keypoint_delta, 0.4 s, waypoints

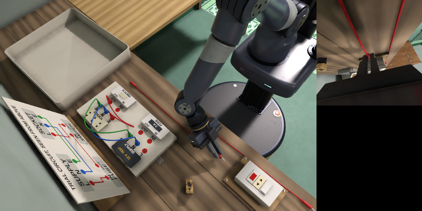R 160 817 284, 48 72 -50, 70 3 71, 9. Camera 853, -5 86 51, 100 6 0

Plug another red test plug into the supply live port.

R476436510480523522456532515
